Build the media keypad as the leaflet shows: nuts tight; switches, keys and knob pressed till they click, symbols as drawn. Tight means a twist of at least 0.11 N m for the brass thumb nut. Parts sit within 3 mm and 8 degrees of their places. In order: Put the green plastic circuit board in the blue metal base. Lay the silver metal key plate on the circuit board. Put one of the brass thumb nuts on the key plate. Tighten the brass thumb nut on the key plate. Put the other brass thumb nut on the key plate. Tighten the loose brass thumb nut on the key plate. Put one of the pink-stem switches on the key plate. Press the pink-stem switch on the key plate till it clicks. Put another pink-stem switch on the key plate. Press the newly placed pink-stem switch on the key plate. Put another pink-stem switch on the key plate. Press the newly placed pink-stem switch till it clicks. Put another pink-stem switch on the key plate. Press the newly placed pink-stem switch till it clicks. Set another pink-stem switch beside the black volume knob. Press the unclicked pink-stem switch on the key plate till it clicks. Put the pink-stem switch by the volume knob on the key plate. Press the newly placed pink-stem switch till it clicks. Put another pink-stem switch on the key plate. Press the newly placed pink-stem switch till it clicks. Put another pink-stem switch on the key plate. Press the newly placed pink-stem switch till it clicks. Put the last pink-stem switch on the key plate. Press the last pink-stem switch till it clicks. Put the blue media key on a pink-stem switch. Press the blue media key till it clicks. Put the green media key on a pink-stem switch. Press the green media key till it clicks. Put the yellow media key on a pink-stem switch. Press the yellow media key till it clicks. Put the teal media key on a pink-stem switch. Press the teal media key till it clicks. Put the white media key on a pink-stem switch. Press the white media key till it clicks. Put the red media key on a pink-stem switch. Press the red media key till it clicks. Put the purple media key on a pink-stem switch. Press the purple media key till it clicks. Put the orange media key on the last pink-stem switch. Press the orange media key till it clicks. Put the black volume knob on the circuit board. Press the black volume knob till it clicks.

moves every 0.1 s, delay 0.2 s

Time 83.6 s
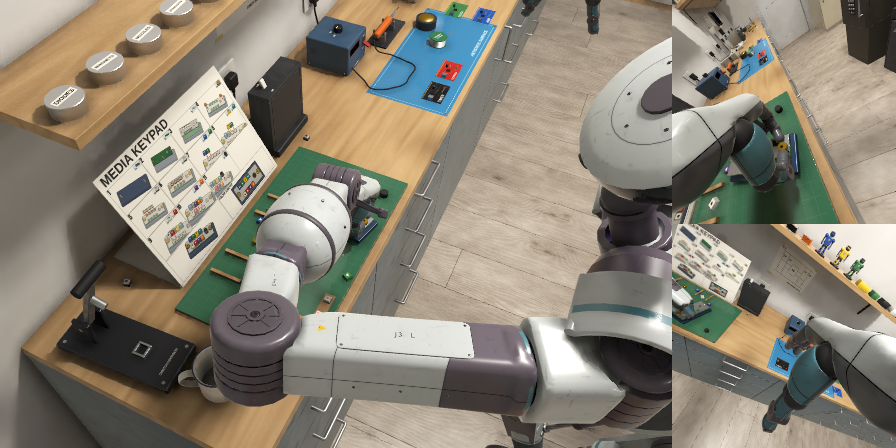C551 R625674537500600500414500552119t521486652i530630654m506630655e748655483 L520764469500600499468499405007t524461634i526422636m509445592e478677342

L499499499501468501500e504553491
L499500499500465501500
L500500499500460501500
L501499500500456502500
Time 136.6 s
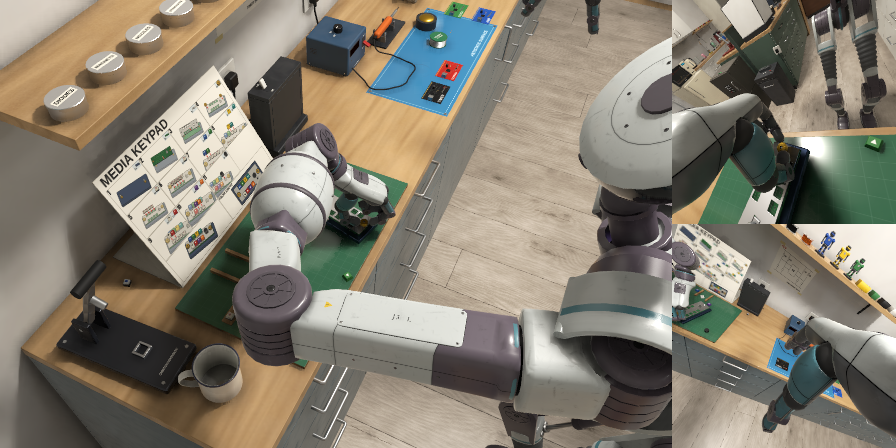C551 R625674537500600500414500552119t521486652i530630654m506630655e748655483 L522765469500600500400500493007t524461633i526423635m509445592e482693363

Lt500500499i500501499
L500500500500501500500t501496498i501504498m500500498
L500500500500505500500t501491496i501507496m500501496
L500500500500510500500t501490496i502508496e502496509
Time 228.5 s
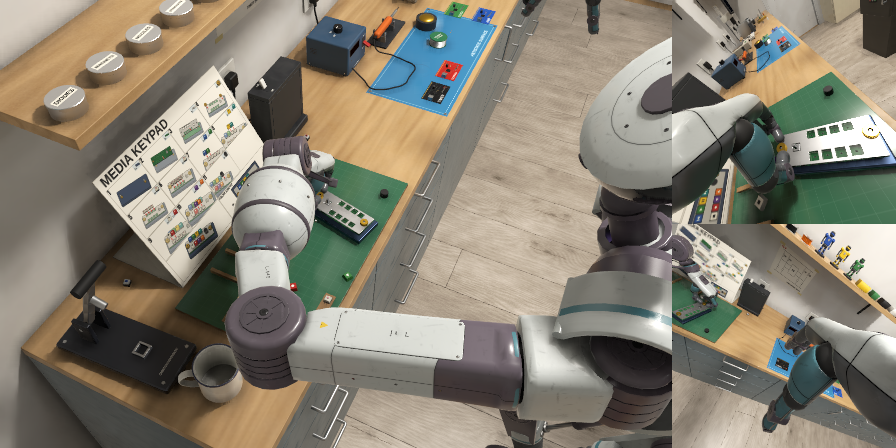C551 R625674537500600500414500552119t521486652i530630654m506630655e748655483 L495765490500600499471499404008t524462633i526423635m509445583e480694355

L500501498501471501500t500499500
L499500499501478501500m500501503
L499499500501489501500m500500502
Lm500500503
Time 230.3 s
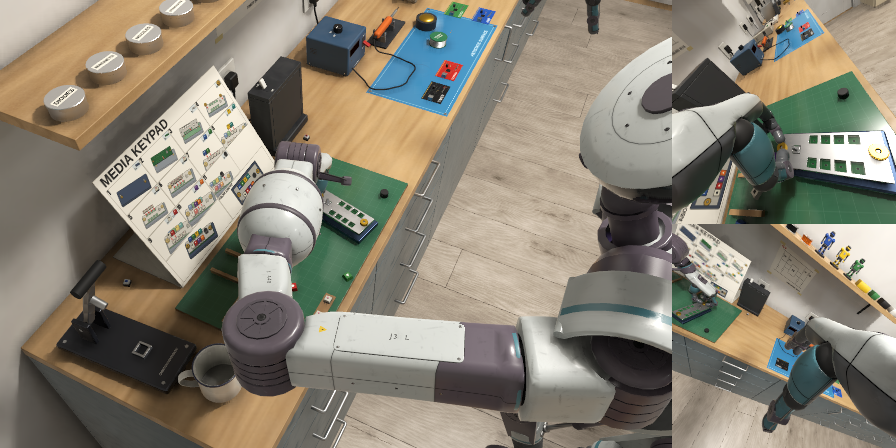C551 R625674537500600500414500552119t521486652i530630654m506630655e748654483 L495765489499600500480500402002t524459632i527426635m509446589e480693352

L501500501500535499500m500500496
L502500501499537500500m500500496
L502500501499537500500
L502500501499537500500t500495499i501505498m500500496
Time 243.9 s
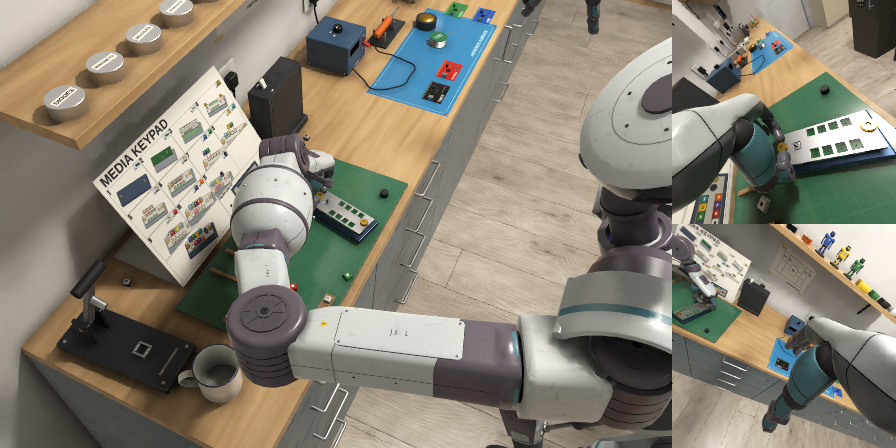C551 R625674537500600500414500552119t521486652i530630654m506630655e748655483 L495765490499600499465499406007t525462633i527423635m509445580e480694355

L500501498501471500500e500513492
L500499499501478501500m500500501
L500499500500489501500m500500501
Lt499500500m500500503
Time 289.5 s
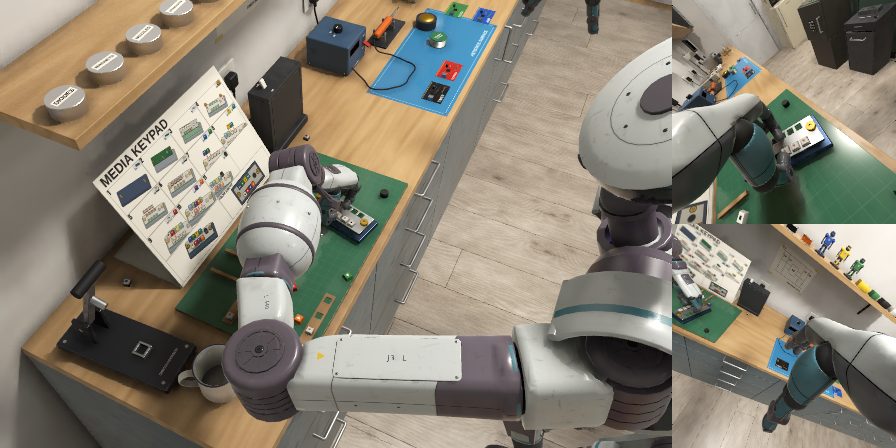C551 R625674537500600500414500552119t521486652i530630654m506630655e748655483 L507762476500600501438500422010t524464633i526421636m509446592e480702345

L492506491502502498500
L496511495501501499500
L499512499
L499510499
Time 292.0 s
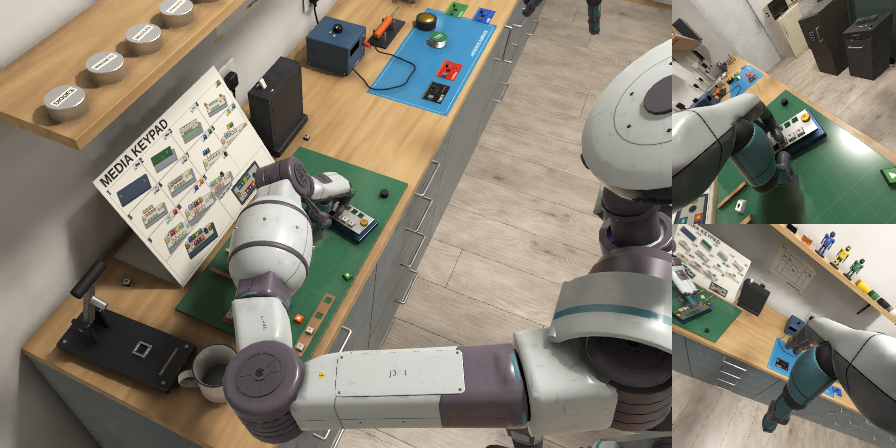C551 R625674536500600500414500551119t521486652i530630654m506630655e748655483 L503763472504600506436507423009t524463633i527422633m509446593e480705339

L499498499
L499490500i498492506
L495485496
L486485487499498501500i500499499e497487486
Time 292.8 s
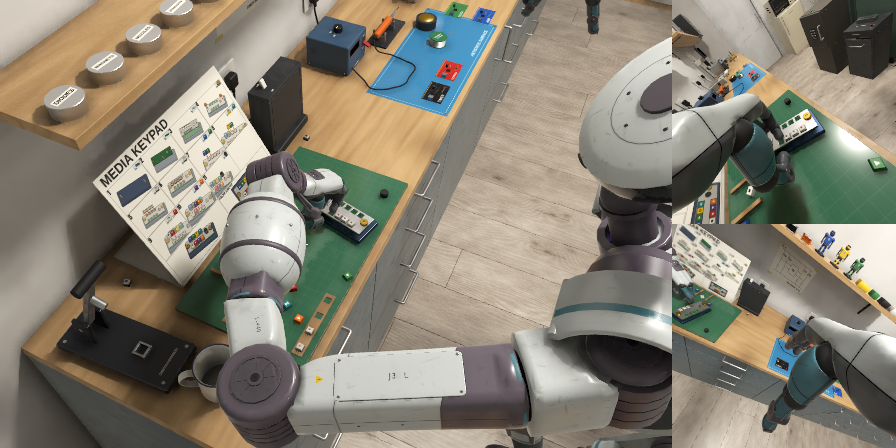C551 R625674537500600500414500552119t521486652i530630654m506630655e748655483 L498757466503600504438505422012t524464633i525416639m509446593e479700333

L463500463499496500500e504498465
L463500463499496500500e504496469
L463501462498495501500
L464501461498495501500
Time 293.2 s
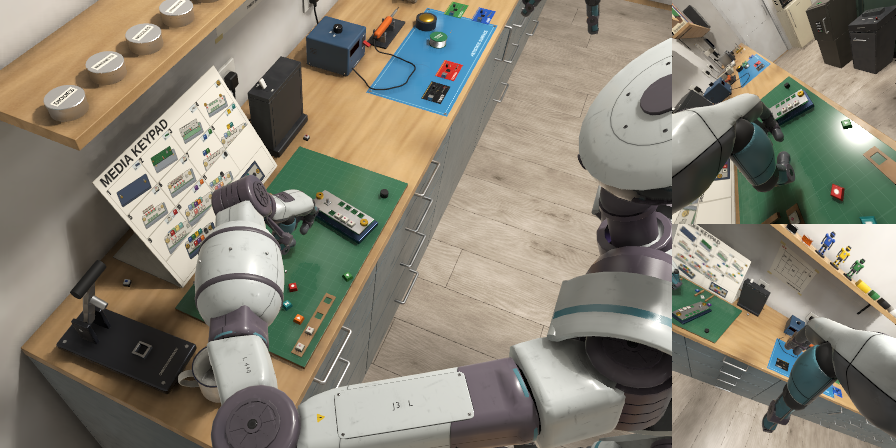C551 R624674537500600500414500551119t521486652i530630654m506630655e748655483 L482756449502600504443504418010t524463633i526420635m509446593e480699317

L463500462499495500500
L463500462499496500500e506496475
L463501463499496501500e506494477
L463501463498495501500e506495479
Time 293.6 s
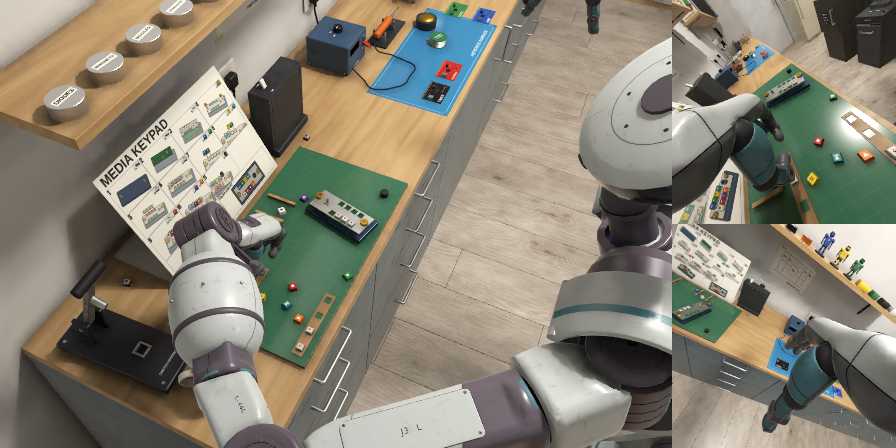C551 R625674537500600500414500551119t521486652i530630654m506630655e748655483 L466756433501600502449502414010t524463633i526420635m509446593e483699305

L468507466498495500500e505500484
L475516474499497500500e504504489
L484522484
L493520493499499501500
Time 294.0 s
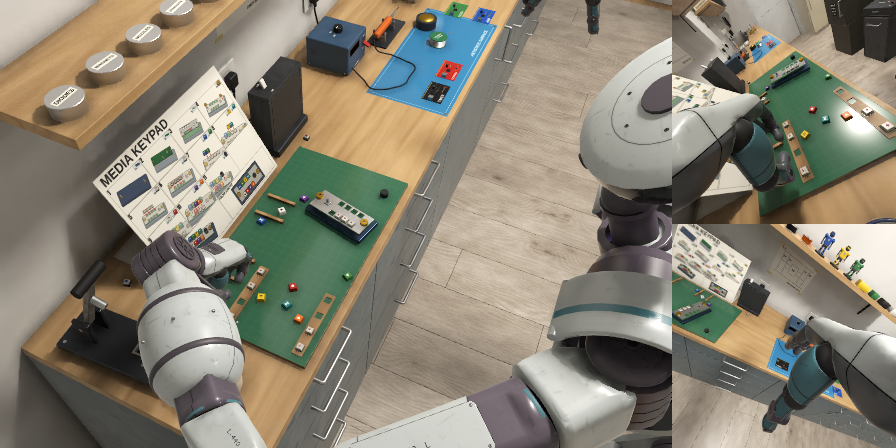C551 R625674537500600500414500552119t521486652i530630654m506630655e748655483 L450757417500600501455501411010t524463633i526420635m509446593e485697295

L499513499
L501506501
hold
hold
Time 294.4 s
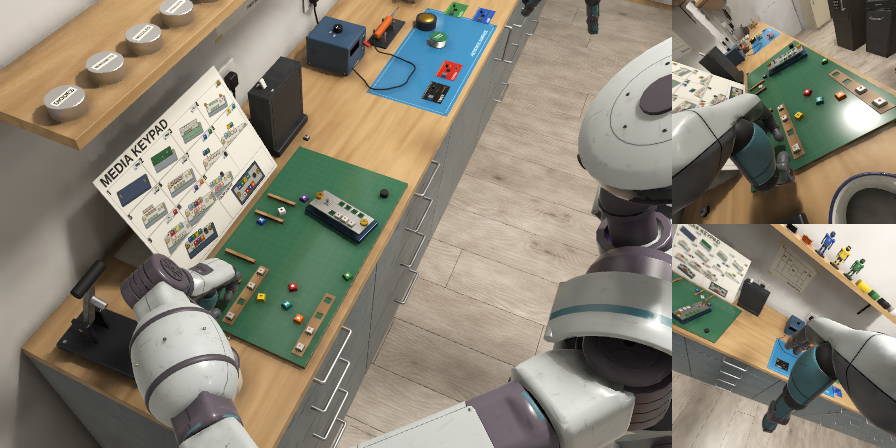C551 R624674537500600500414500552119t521486652i530630654m506630655e748655483 L446765412500600500457500410010t524463633i526420635m509446593e486700294

hold
hold
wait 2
L505505498
L509510496
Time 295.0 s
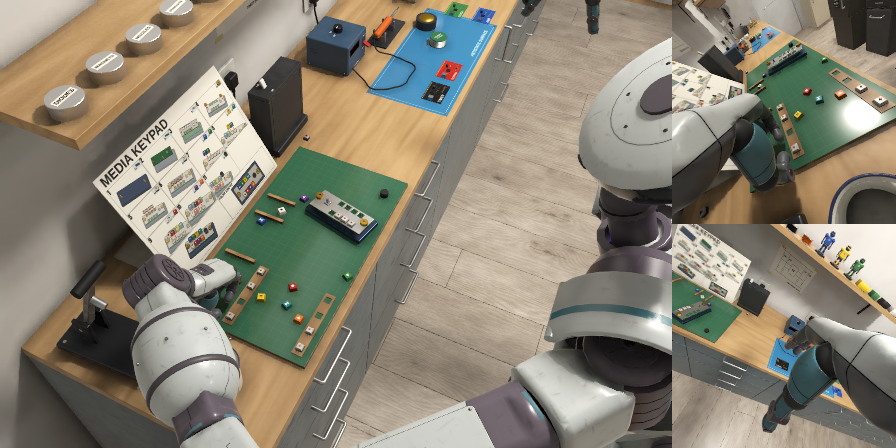C551 R625674537500600500414500552119t521486652i530630654m506630655e748655483 L446765413499600500457500410010t524463633i526420635m509446593e486700294

L508513496500501500500
L504512498
L502508500
hold
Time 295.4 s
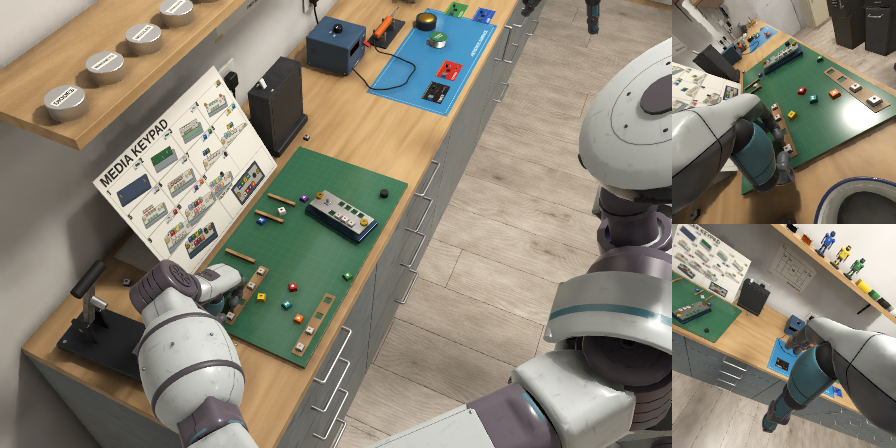C551 R625674537500600500414500551119t521486652i530630654m506630655e748655483 L449769411499600500456500410010t524463633i526420635m509446593e487702292

hold
L501500500
Li500502500
Lt500497500i501505500
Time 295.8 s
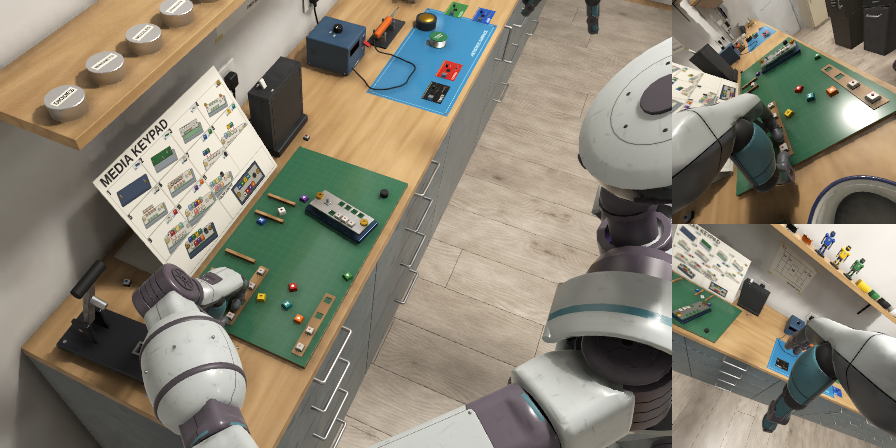C551 R625674537500600500414500552119t521486652i530630654m506630655e748655483 L449771411499600500456500410010t524463633i526420635m509446593e487703292

hold
Lt500497500i501505500
Lt500497500i501505500
Lt500497500i500505500
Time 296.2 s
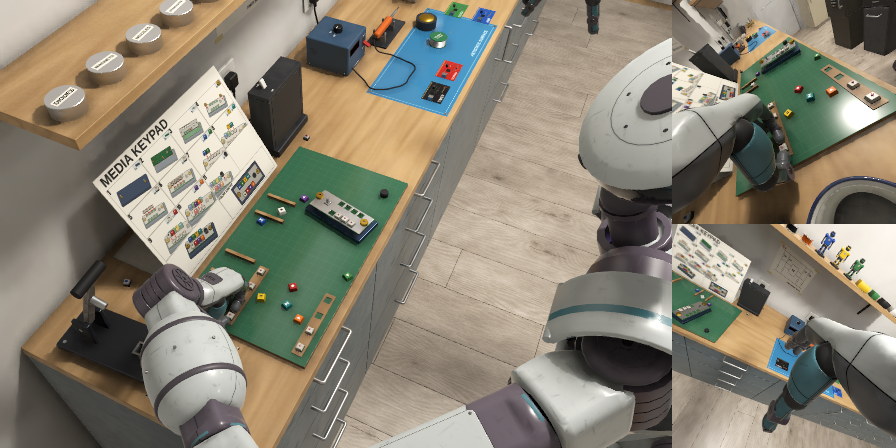C551 R625674537500600500414500552119t521486652i530630654m506630655e748655483 L449771411499600500456500410005t524461633i527425635m509446593e487703292

Lt500497500i500505500
Lt500496500i499500500
Lt500499499i500502499
Lt500497498i501504498m500500497
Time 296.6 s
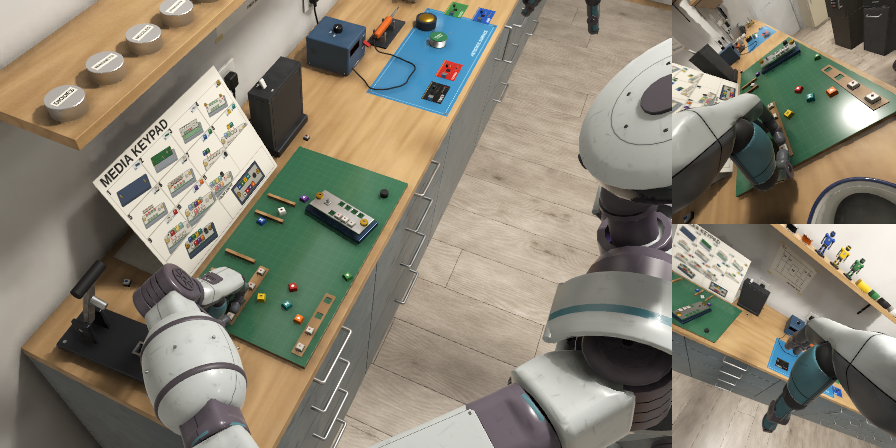C551 R625674537500600500414500552119t521486652i530630654m506630655e748655483 L449771411499600500456500410001t524459634i527429636m509446593e487703292

L499500500m500501496
L499496500t500496498i501505498
L500490500m500500496
L500480500m500500496e499489498
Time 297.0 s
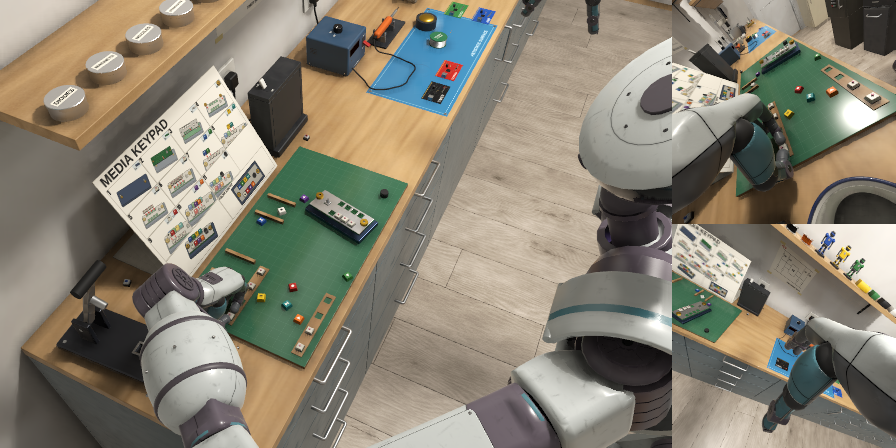C551 R625674537500600500414500552119t521486652i530630654m506630655e748655483 L449771411499600500456500410001t524459634i527428636m509447590e487703292

L501473501t501496498m500500496e498486499
L506470508m500500496e497487502
L514474517500502500500e495491509
L523484530500503500500e493495517
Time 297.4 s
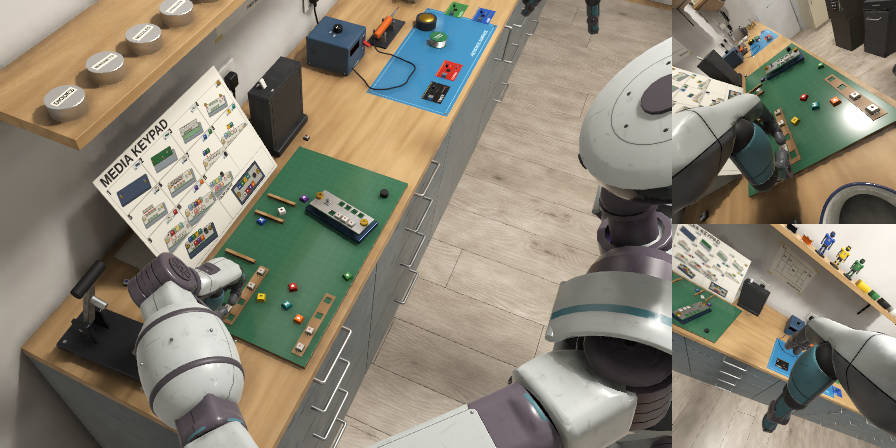C551 R625674537500600500414500552119t521486652i530630654m506630655e748655483 L449761412499600500456500410001t524459634i527429636m509447585e487699292

L530495538500504499500m500499498e492499524
L533501542500504499500e492503527
L533499542500504500500e492502530
L534500541500505500500e492502531
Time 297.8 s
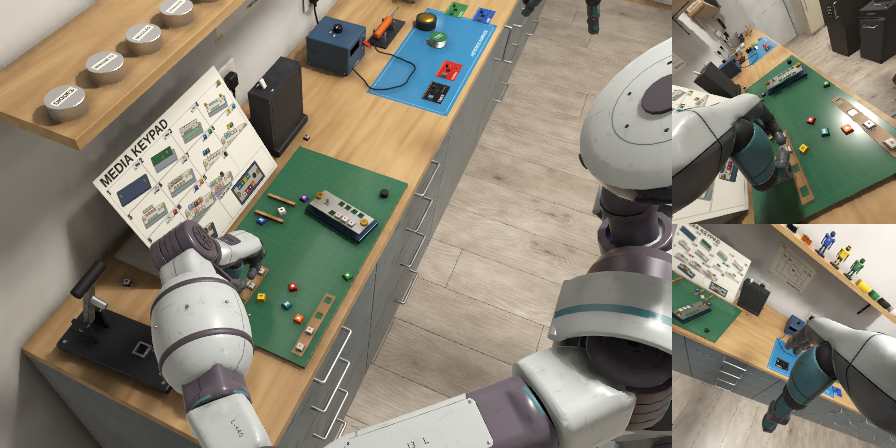C551 R625674537500600500414500552119t521486652i530630654m506630655e748655483 L460756425500600500452500412001t524459634i527429636m509446582e484696298

L534499542501505500500e493501533
L534501542501504500500e494502534
L533499542501504500500e495502536
L534501541500505500500e496503538
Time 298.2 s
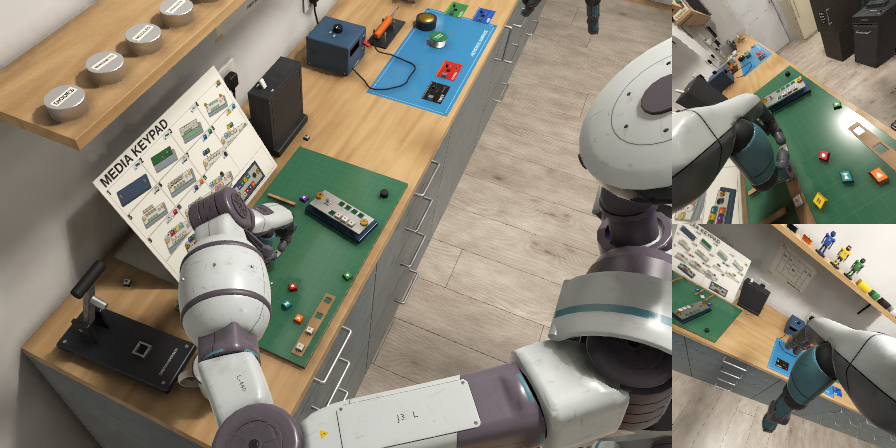C551 R625674537500600500414500552119t521486652i530630654m506630655e748655484 L475756443500600500446500416001t524459634i527429636m509445581e481697312

L533500542500504500500e497502539
L533500542501504500500e498501540
L533500541501504500500e500502540
L532502539500504500500e502503540
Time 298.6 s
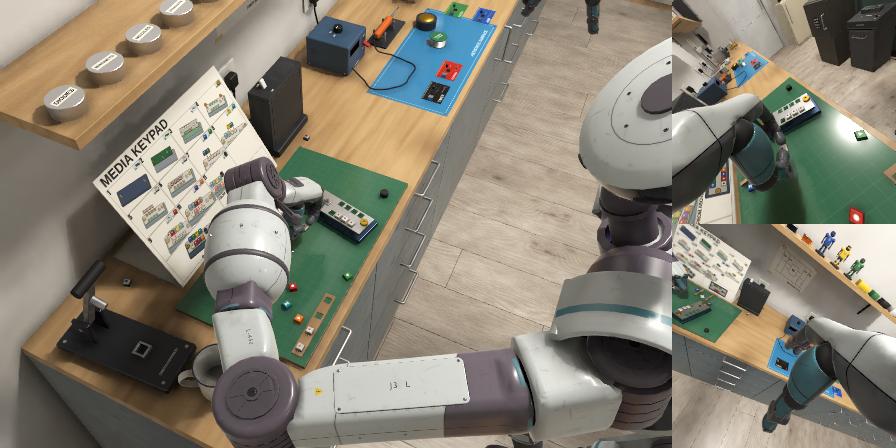C551 R625674537500600500414500552119t521486652i530630654m506630655e748654483 L489756462500600500441500419001t524459634i527429636m509445581e479698329

L529506535501504500500e503504536
L518511522501503500500
L507512509
L501508501
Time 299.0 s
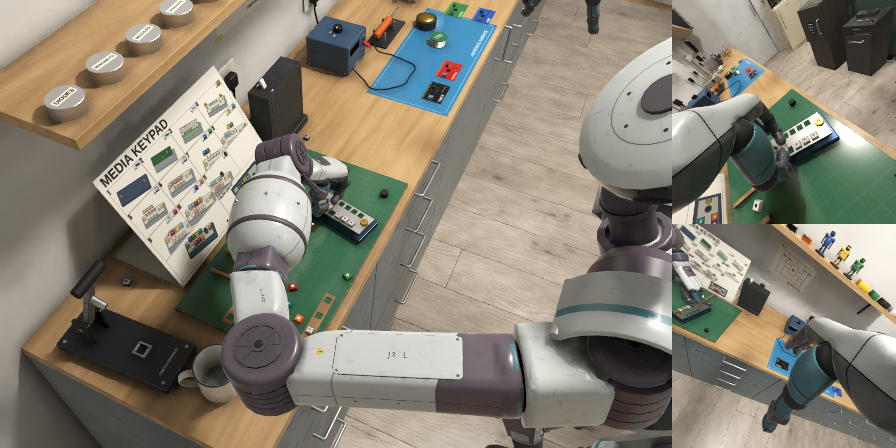C551 R625674537500600500414500552119t521486652i530630654m506630655e748655483 L502758477500600500436500423001t524459634i527429636m509445581e480699346

L500503499
hold
hold
hold
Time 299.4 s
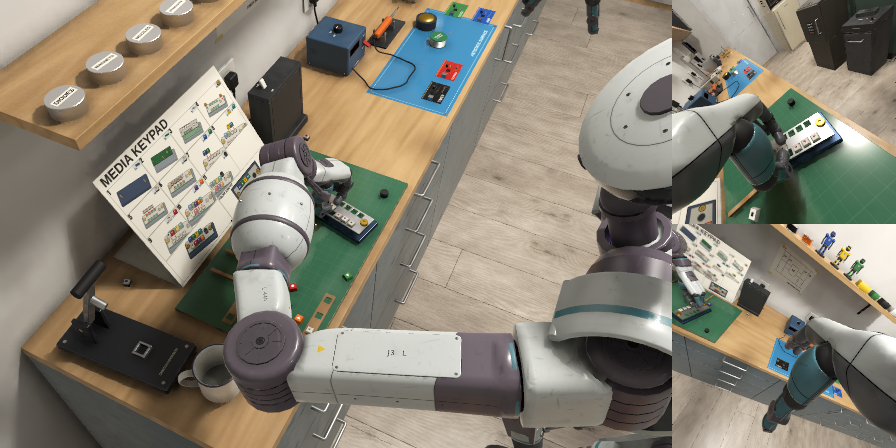C551 R624674536500600500414500551119t521486652i530630654m506630655e748655483 L503761478500600501436500423001t524459634i527429636m509445581e480701349

hold
hold
L500505499500498500500
L500510499500497500500
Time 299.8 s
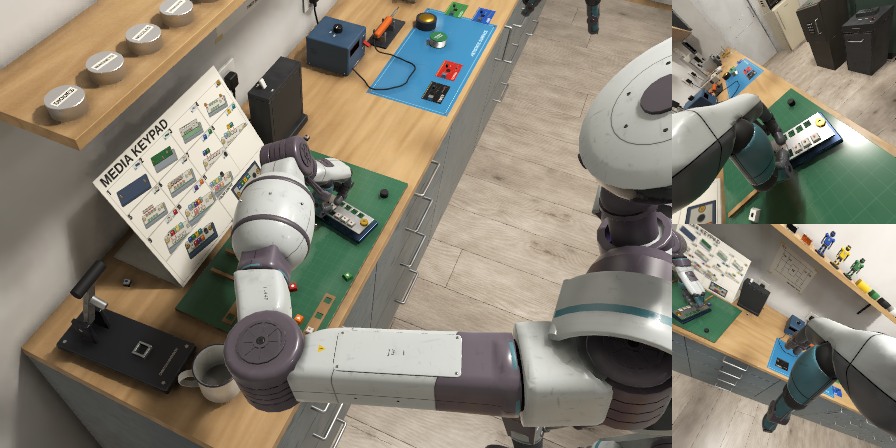C551 R625674537500600500414500552119t521486652i530630654m506630655e748655483 L503761479500600501436500423001t524459634i527429636m509445581e480701349

L500510499500497500500
L500507500
hold
hold
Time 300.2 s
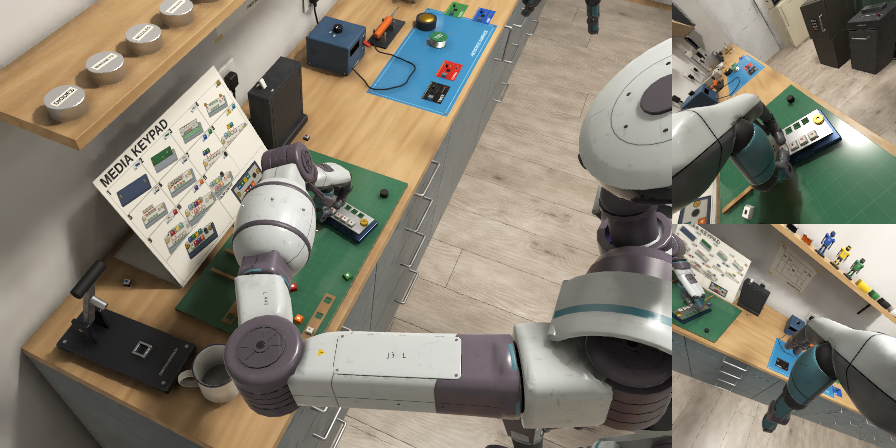C551 R625674537500600500414500552119t521486652i530630654m506630655e748655483 L503764478500600501439500421001t524459634i527429636m509445581e480702348

hold
Lt500498499i500502499
Lt500499500i500501500
Lt500501500i500499500
hold
Lt500502500i500498500
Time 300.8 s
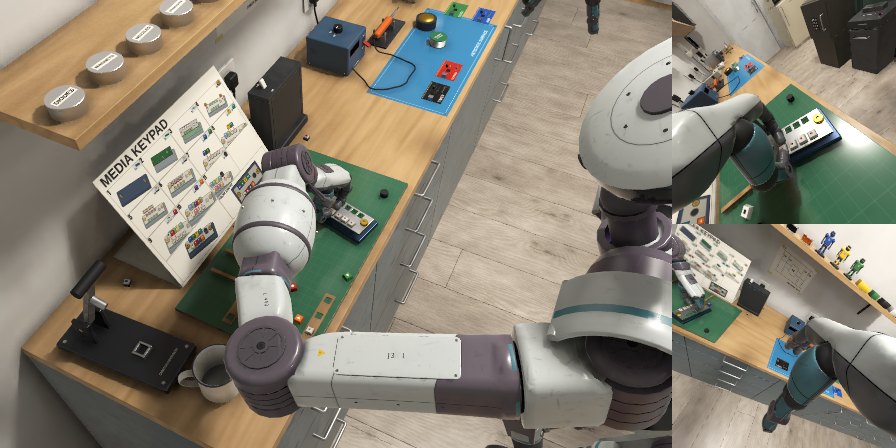C551 R625674537500600500414500552119t521486652i530630654m506630655e748655483 L503765478500600501439500421002t524459634i527429636m509445581e480703348

Lt500503500i499495500m500500503
Lt500505500i499492500m500500507
Lt500503499m500500508
Lm500500507
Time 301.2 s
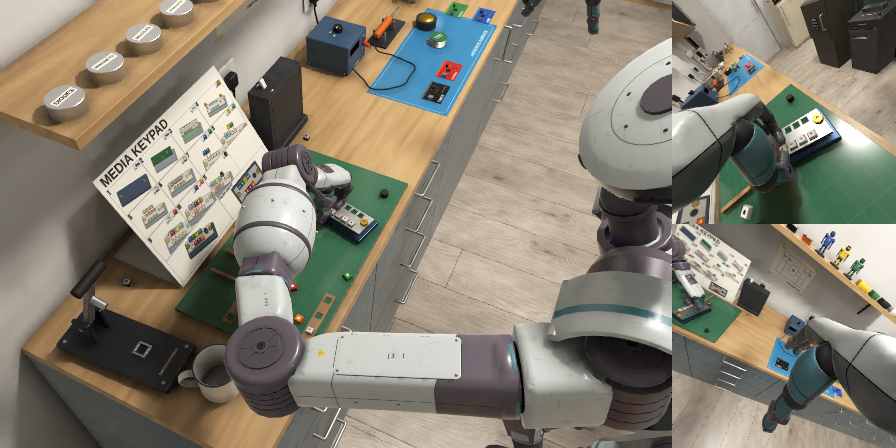C551 R625674537500600500414500552119t521486652i530630654m506630655e748655483 L503765478500600501439500421005t524461634i527427636m509446582e480703348

Lt501499500m500500505
L500498500i500500499
L500493500t500499500
L497491497501501500500
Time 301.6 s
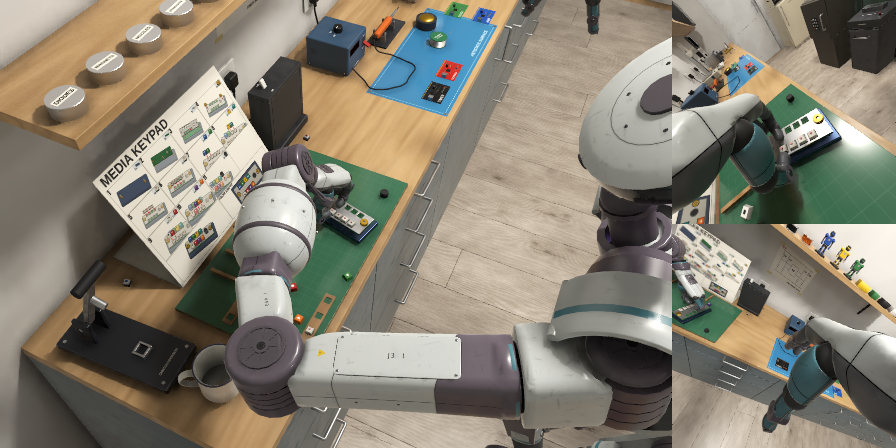C551 R625674537500600500414500552119t521486652i530630654m506630655e748655483 L503765478500600501439500421011t524464633i526420636m509446591e480703348

L492492491503502498500
L490498489503502497500
L491504491502501498500
L496509495e501504495
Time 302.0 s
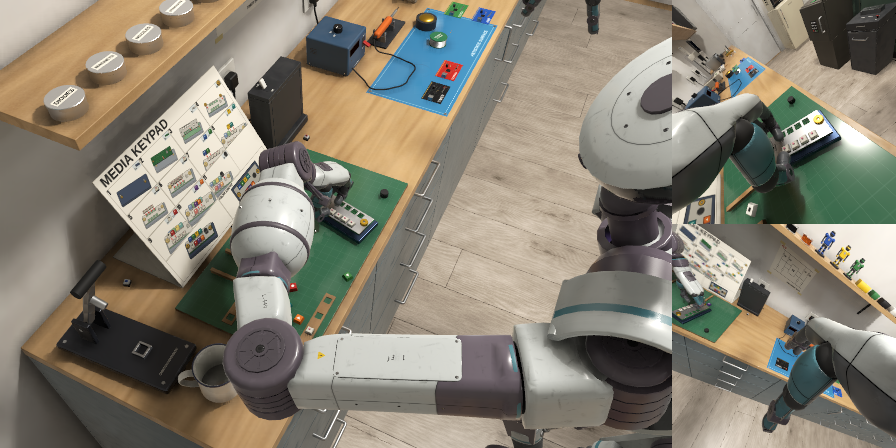C551 R625674537500600500414500552119t521486652i530630654m506630655e748655483 L502761477501600503437502422010t524463633i526420635m509446592e480703345

L499511498500500499500e501503498
L500512500i500500501
L499515499
L499514498i499498503
